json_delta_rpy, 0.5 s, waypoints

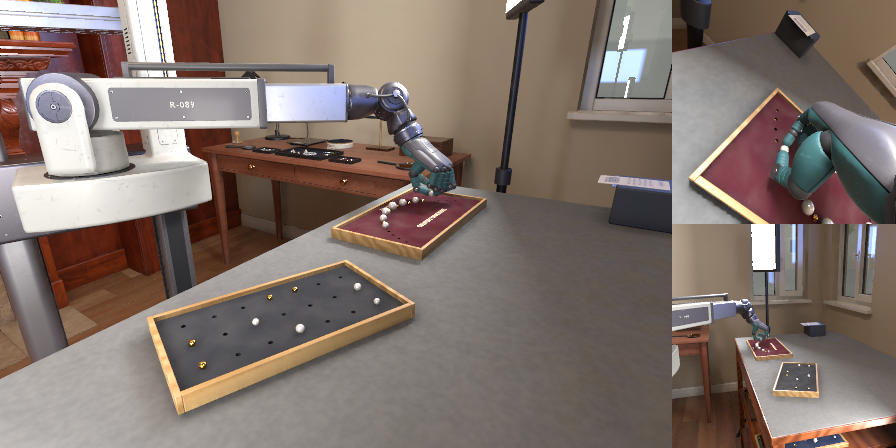R 400 621 21, -5 -2 -100, 92 40 -5, 0, tips 17 35 104, 19 58 104, 7 34 78, -8 30 71, -17 31 63. Camera 998 -50 282, -77 53 -34, 57 82 -2

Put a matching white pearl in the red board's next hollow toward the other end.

{"arm": {"position": {"x": 0.2, "y": -0.4, "z": -9.9}, "rotation": {"roll": 0.2, "pitch": 0.0, "yaw": 0.1}, "thumb": {"thumb_x": -0.1, "thumb_y": 1.0, "thumb_z": -1.0}, "index": {"index_x": 1.0, "index_y": -2.4, "index_z": -0.8}, "middle": {"middle_x": -0.1, "middle_y": -0.2, "middle_z": 0.5}, "ring": {"ring_x": -0.3, "ring_y": 0.0, "ring_z": -0.7}, "little": {"little_x": 0.2, "little_y": -0.2, "little_z": 1.5}}}
